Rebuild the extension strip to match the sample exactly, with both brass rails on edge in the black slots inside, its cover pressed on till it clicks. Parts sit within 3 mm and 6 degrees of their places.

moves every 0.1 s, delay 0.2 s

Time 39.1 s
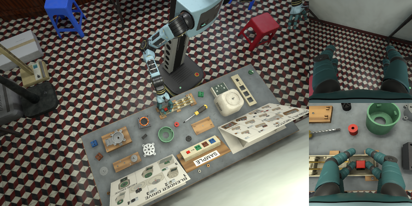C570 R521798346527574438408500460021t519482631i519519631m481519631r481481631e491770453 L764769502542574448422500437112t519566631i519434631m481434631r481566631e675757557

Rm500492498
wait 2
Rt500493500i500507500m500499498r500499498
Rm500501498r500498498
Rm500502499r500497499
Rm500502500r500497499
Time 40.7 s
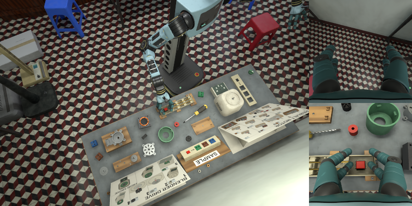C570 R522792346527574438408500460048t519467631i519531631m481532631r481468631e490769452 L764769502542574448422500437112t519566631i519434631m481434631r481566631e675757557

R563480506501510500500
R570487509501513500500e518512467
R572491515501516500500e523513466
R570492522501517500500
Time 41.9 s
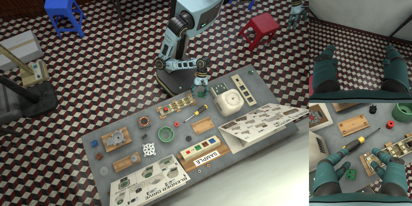C570 R580784371495576435400500508052t519466631i519533631m481534631r481466631e521783431 L764769502542574448422500437112t519566631i519434631m481434631r481566631e675757557

R510522511e517508529
R503516504e509505522
R500509501e506503516
Re506502512
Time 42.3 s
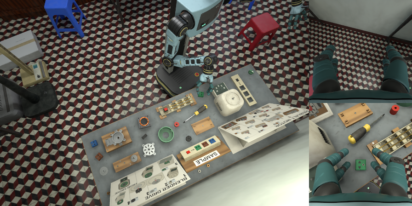C570 R584790375491577436401500513052t519466631i519533631m481534631r481466631e530786440 L764769502542574448422500437112t519566631i519434631m481434631r481566631e675757557

hold
hold
hold
R498500500
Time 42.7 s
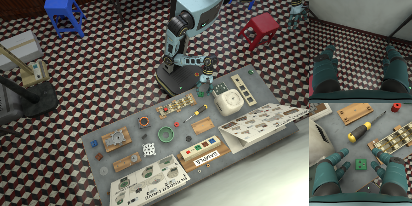C570 R584791375491577436401500513052t519466631i519533631m481534631r481466631e531787443 L764769502542574448422500437112t519566631i519434631m481434631r481566631e675757557

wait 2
R498507500e502501510
R498514500500500499500e502502518
R497520500e500502520
R498521501e496501515
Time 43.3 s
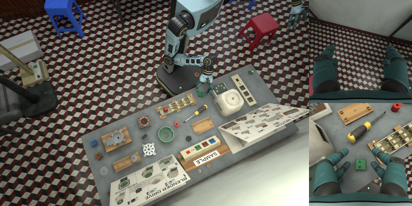C570 R584792375491577436401500513052t519466631i519533631m481534631r481466631e531787446 L764769502542574448422500437112t519566631i519434631m481434631r481566631e675757557

R498519500
R499516500
R499511500
R498508501
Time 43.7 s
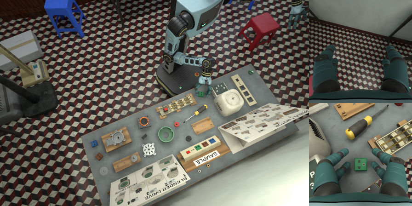C570 R584799375492577436401500513052t519466631i519533631m481534631r481466631e530787450 L764769502542574448422500437112t519566631i519434631m481434631r481566631e675757557

hold
hold
R499500500
hold
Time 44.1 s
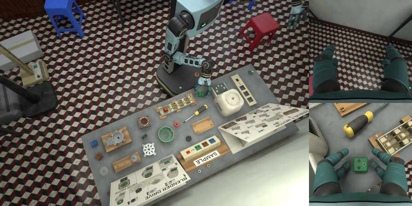C570 R584801375492577436401500513052t519466631i519533631m481534631r481466631e529787451 L764769502542574448422500437112t519566631i519434631m481434631r481566631e675757557

hold
Rt500505500i500495500m500495500r500505501
hold
Rt500505500i500495500m500495500r500505500
Rt500505500i500495500m500495500r500505500
Rt500501500i500498500m500499500r500502500
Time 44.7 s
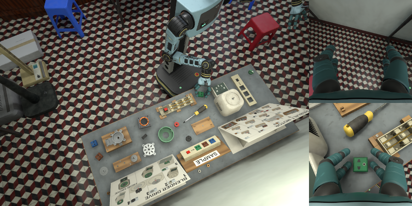C570 R584801375492577436401500513043t519470631i519530631m481530631r481470631e529787451 L764769502542574448422500437112t519566631i519434631m481434631r481566631e675757557

Rt500509498i500486497m500486497r500515497
Rt500503500i500497500m500497500r500503500
Rt500511498i500485496m500485496r500515496
Rt500498501i500504501m500499500r500499500
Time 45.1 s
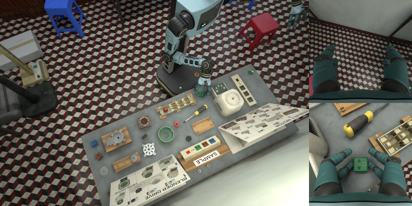C570 R584801375492577436401500513028t519477631i519521630m481526631r481475631e529787451 L764769502542574448422500437112t519566631i519434631m481434631r481566631e675757557

Rr500499500
Rm500499500r500499500
Rr500501500
Rm500498500r500502500
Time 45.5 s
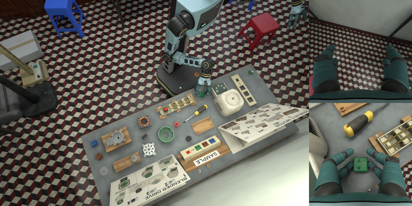C570 R584801375492577436401500513032t519476631i519523631m481526631r481474631e529787451 L764769502542574448422500437112t519566631i519434631m481434631r481566631e675757557

hold
R499498500
R500490500500497500500r500503500
R503480499500493500500m500497500
R506474499500487500500
R510472500500481500500r500503499
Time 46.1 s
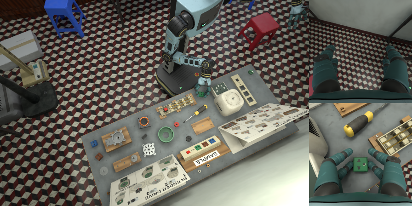C570 R584800375493577436401500512034t519475631i519525631m481526631r481474632e530787450 L764769502542574448422500437112t519566631i519434631m481434631r481566631e675757557

R513473502500478500500m500497499e494498485
R516474504500476500500e494498484
R521477508500475500500m500496499r500503499e497498484
R525481512500475500500e500499487
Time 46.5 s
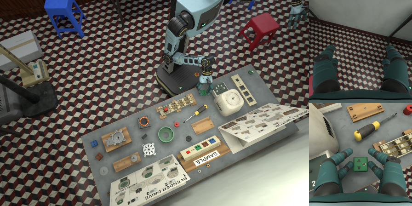C570 R589790376507577436401500488034t519475631i519525631m481526631r481474631e529787446 L764769502542574448422500437112t519566631i519434631m481434631r481566631e675757557

R529485516500475499500r500504499e502499489
R531488519500475499500m500496499e504499490
R532491521500475499500e504499491
R532493522500475499500e505499490
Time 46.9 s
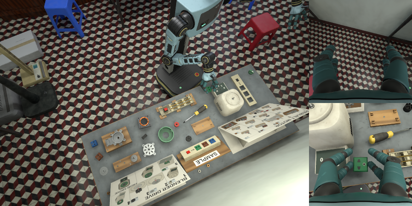C570 R597785379522577440406500465034t519475631i519525631m481526631r481474631e529786442 L764769502542574448422500437112t519566631i519434631m481434631r481566631e675757557

R532495522500475499500
R532496523501475500500m500496499
R531496524501475500500r500505499
R531497525501475500500
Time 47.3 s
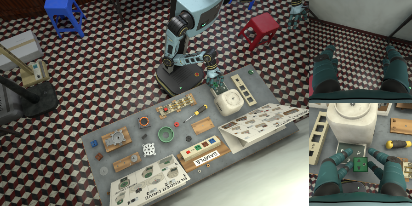C570 R608783386538577448420500441034t519475631i519525631m481525631r481474631e531786438 L764769502542574448422500437112t519566631i519434631m481434631r481566631e675757557

R530497526500475499500
R529498527500475499500m500495499
R528498527500475499500
R528498528501475499500e510497489
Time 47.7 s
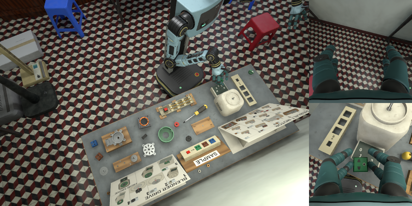C570 R620782396552577462442499419034t519475631i519525631m481525631r481475631e534786436 L764769502542574448422500437112t519566631i519434631m481434631r481566631e675757557

R527498528501475499500
R526498528501475499500
R525498528501475500500r500506499
R524498529501475500500
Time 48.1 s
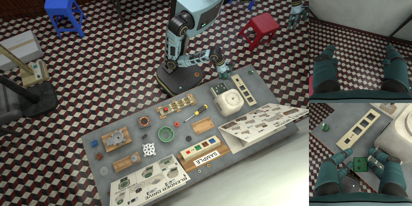C570 R628781404559577476463500407034t519475631i519525631m481525631r481475631e537785433 L764769502542574448422500437112t519566631i519434631m481434631r481566631e675757557

R523498529501475500500
R522499529501475499500
R521498529500475499500m500494499
R520498529501475499500
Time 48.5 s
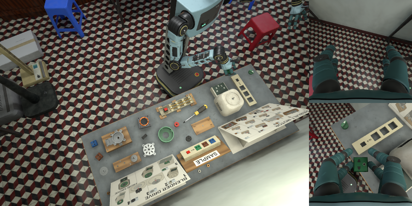C570 R637781413563577493490500401034t519475631i519525631m481525631r481475631e542784430 L764769502542574448422500437112t519566631i519434631m481434631r481566631e675757557

R519498529501475499500
R519498529501475499500m500494498
R518498529500475500500
R517498529500475500500
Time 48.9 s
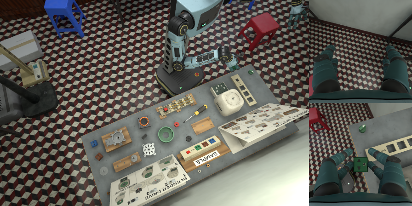C570 R644780424563577513521500402034t519475631i519525631m481525631r481475631e548782427 L764769502542574448422500437112t519566631i519434631m481434631r481566631e675757557

R516498528500475500500
R515498527501475499500r500506499
R513498526501476499500m500494499
R511498524501478500500
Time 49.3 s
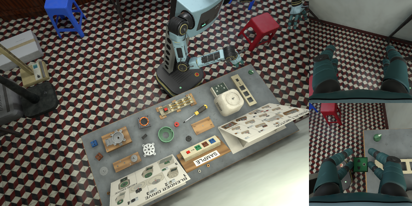C570 R650780434556577530547500412034t519475631i519525631m481525631r481475631e555779425 L764769502542574448422500437112t519566631i519434631m481434631r481566631e675757557

R507498517500485500500
hold
Rr500507498
hold
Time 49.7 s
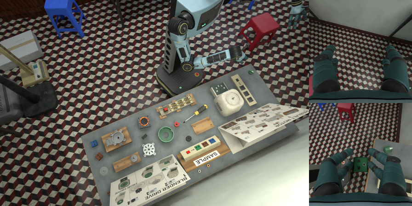C570 R653780440549577541563500423034t519475631i519525631m481525631r481475631e561777424 L764770502542574448422500437112t519566631i519434631m481434631r481566631e675757557

hold
Rm500493499
B500498499
B500492497
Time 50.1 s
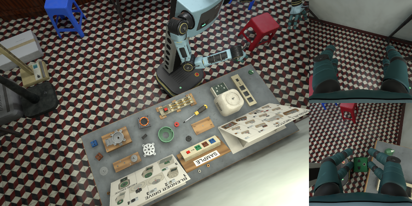C570 R653780440549577541564500423034t519475631i519525631m481525631r481475631e561777424 L764769502542574448422500437112t519566631i519434631m481434631r481566631e675757557

B501483494
B501473491
B501464487
B501456484
